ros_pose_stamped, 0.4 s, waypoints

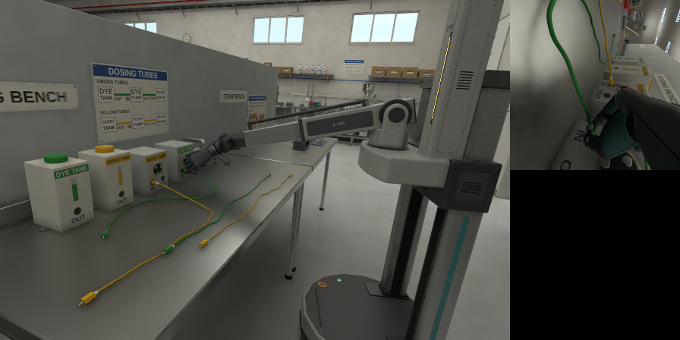R 900 -71 54, 74 -22 -64, 29 96 0, 0, tips 16 37 123, 16 61 122, 7 32 70, -8 28 63, -17 31 56. Base. Camera 463 1175 443, 9 -96 -27, -99 -11 6
pose: {position: {x: 0.9000, y: -0.0711, z: 0.0543}, orientation: {x: 0.132, y: 0.895, z: -0.062, w: 0.422}}
gripper: {position: 0.0000}
thumb: {thumb_x: 0.0165, thumb_y: 0.0366, thumb_z: 0.1227}
index: {index_x: 0.0159, index_y: 0.0607, index_z: 0.1220}
middle: {middle_x: 0.0071, middle_y: 0.0321, middle_z: 0.0696}
ring: {ring_x: -0.0076, ring_y: 0.0285, ring_z: 0.0633}
little: {little_x: -0.0171, little_y: 0.0310, little_z: 0.0558}
base: {forward: 0.0000, left: 0.0000, turn_left: 0.000}

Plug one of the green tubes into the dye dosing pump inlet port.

pose: {position: {x: 0.9079, y: -0.0734, z: 0.0551}, orientation: {x: 0.132, y: 0.895, z: -0.062, w: 0.422}}
gripper: {position: 0.0003}
thumb: {thumb_x: 0.0178, thumb_y: 0.0551, thumb_z: 0.1149}
index: {index_x: 0.0184, index_y: 0.0458, index_z: 0.1175}
middle: {middle_x: 0.0070, middle_y: 0.0320, middle_z: 0.0703}
ring: {ring_x: -0.0080, ring_y: 0.0288, ring_z: 0.0624}
little: {little_x: -0.0166, little_y: 0.0311, little_z: 0.0565}
base: {forward: -0.0001, left: -0.0002, turn_left: 0.000}
